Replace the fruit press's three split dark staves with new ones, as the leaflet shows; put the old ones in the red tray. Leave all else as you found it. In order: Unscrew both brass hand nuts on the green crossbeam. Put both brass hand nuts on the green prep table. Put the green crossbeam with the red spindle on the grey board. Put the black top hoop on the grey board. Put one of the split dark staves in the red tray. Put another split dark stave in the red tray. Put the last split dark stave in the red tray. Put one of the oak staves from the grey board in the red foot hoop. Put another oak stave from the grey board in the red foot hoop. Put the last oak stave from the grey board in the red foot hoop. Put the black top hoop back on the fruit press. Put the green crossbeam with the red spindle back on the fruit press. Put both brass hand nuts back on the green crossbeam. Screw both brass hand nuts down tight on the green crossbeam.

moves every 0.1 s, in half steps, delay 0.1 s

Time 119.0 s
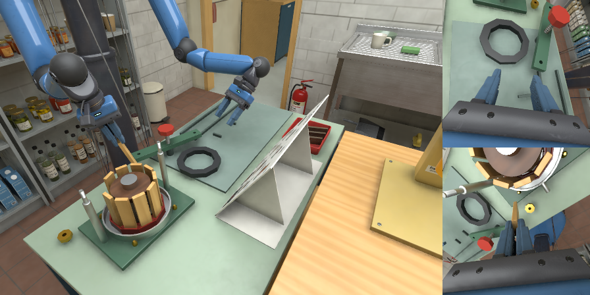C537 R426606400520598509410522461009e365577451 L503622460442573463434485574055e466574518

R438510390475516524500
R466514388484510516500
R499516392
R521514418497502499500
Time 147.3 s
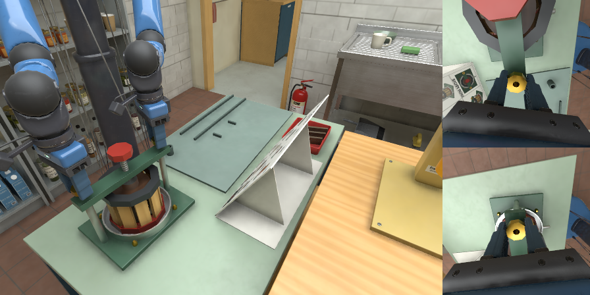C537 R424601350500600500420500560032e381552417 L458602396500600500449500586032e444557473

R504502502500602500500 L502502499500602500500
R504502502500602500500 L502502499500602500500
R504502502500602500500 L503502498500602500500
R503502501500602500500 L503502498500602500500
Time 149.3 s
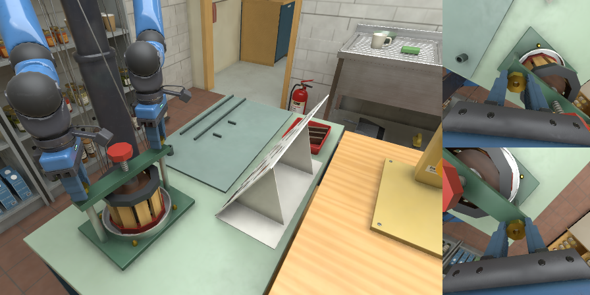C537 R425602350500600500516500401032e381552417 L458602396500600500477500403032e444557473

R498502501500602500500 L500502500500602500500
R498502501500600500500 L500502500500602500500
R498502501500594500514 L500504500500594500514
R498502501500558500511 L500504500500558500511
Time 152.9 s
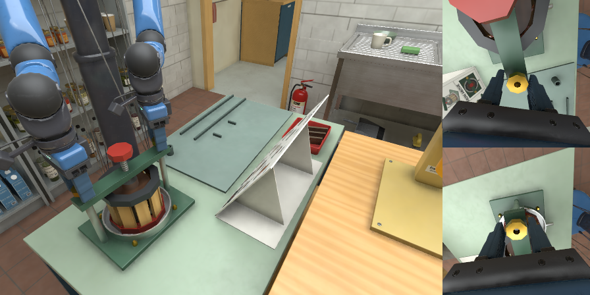C537 R425602350500600500415500552043e381552417 L458603396500600500441500581043e444557473

R500498500500406500500 L499500503500406500500
R501498502500442500500 L500500500500442500500
R501500502500480500500 L500498500500480500500
R500500500
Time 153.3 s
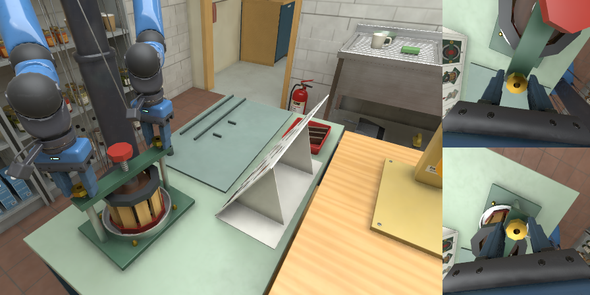C537 R425602350500600500400500500043e381552417 L458603396500600500408500538043e444557473

R500500500500500500481 L500500500500500500481
hold
hold
R498498501
hold
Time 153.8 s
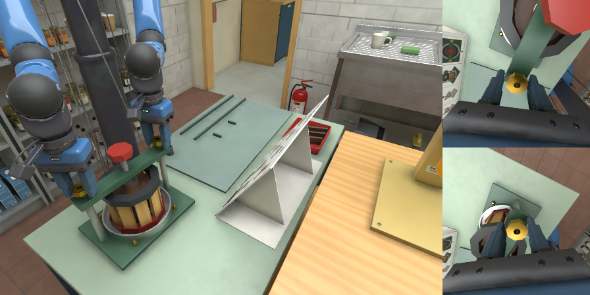C537 R425602350500600500400500499033e381552417 L458603396500600500407500538036e444557473

hold
hold
hold
R501498502500544500500 L503500501499544498500
R501498502500588500500 L503500501497588499500
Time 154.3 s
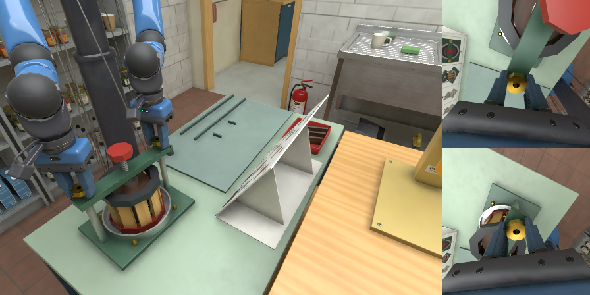C537 R425602350500600500400500499032e381552417 L458603396500600501407499538032e444557473

R501498502500602500500 L503500501498602501500
R500498500500602500500 L503500501500602500500
R500498500500600500500 L503500501500602500500
R500498500500600500500 L504500500498604501500
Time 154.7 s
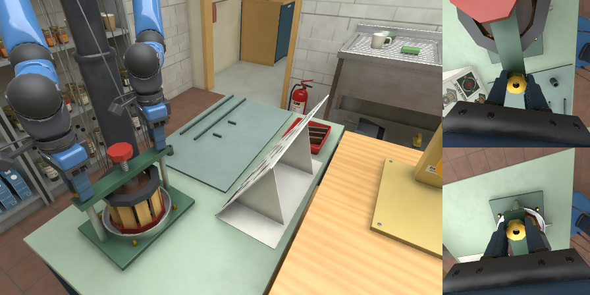C537 R424603350500600500425500566032e381552417 L458603396500600500455500589032e444557473

R503498501500602500500 L504500500498604501500
R503498501498602501500 L503500498500602500500
R503498501500602500500 L503500498500602500500
R502498499500602500500 L503500498498604501500
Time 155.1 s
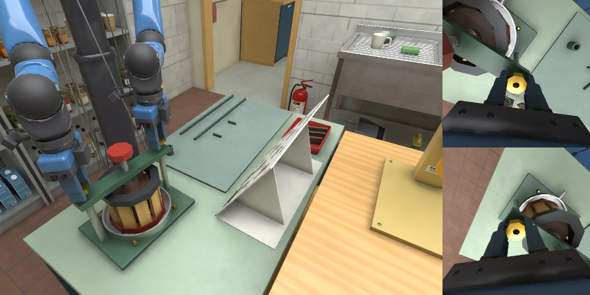C537 R424603350500600500493500600032e381552417 L458603396500600500531500595032e444557474

R503498501500602500500 L503500498498604501500
R503498501500602500500 L503500498500602500500
R502498499500600500500 L502500496500602500500
R502498499500600500500 L502500496498604501500
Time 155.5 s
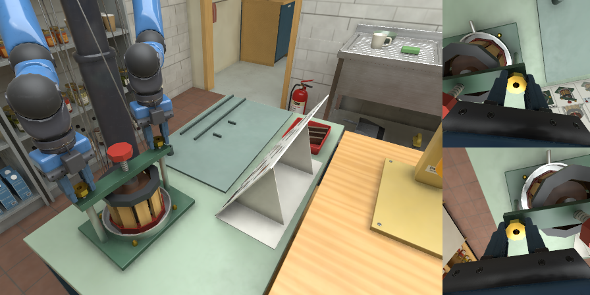C537 R424603350500600500566500575032e381552417 L458603396500600500589500545032e444557474

R502498499500602500500 L502500496498604501500
R502498499500602500500 L502500496500602500500
R502498499500602500500 L501500497500602500500
R502498499500602500500 L501500497498604501500
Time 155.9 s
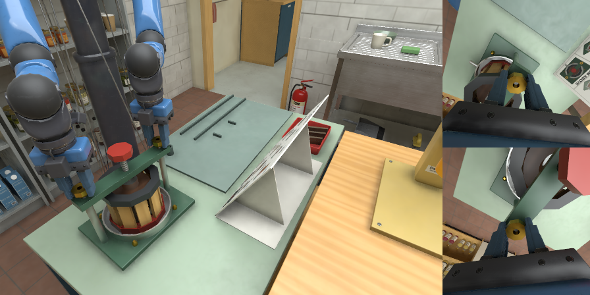C537 R425603350500600500600500507032e381552417 L458603396500600500595500469032e444557474

R502498499500602500500 L501500497498604501500
R502498499500602500500 L501500497500604500500
R500498500500602500500 L501500497500604500500
R500498500500602500500 L499500498500602500500
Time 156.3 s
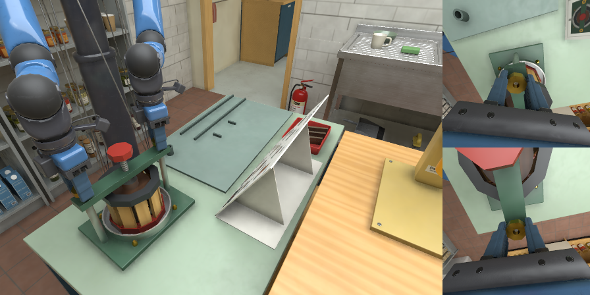C537 R425603350500600500575500434032e381552417 L458603396500600500545500410032e444557474

R500498500500602500500 L499500498500602500500
R500498500500602500500 L499500498500602500500
R500498500500602500500 L499500498500602500500
R500498500500600500500 L500500500500602500500
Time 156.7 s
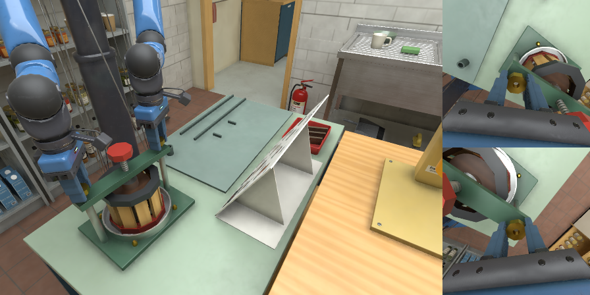C537 R425603350500600500506500400032e381552417 L458603396500600500468500405032e444558474

R500498500500600500500 L500500500500602500500
R500498500500594500514 L500500500500594500514
R500498500500558500510 L500500500500558500510
R500498500500520500500 L500500500500520500500
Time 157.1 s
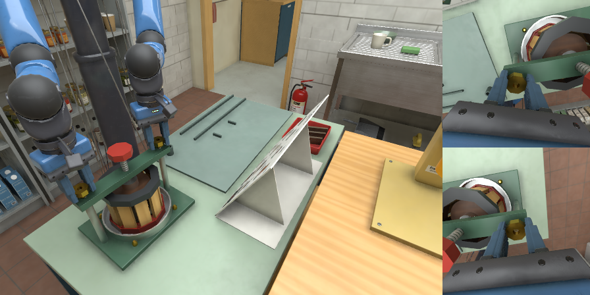C537 R425603350500600500436500423032e381552417 L458603396500600500411500454032e444558474

hold
R501500502500492500500 L501498502500492500500
R501500502500456500500 L501498502500456500500
R498500501500418500500 L500500500500418500500
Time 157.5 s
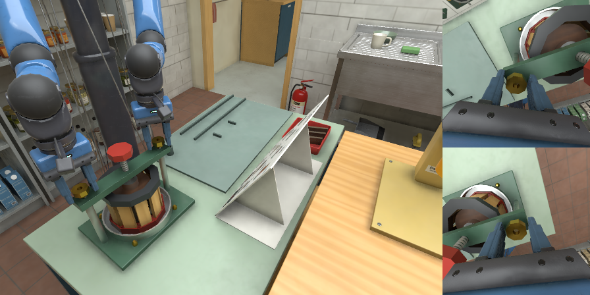C537 R425603350500600500431500427042e381552417 L458603396500600500409500460042e444558474

R498500501500402500500 L498500501500402500500
R498500501500400500500 L498498501500398500500
R500500500500398500500 L500500500500398500500
R500500500501398502500 L500500500500398500500
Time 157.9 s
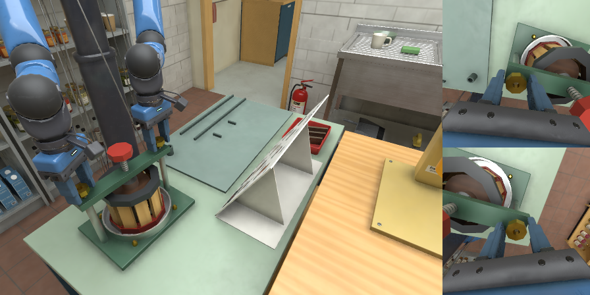C537 R425603350500600500494500400042e381552417 L458603396500600500456500410042e444558474

R501498502501398502500 L500498500501398502500
R501498502500398500500 L500498500501400502500
R500500500500400500500 L501500502500400500500
R498500501500400500500 L499500503500398500500
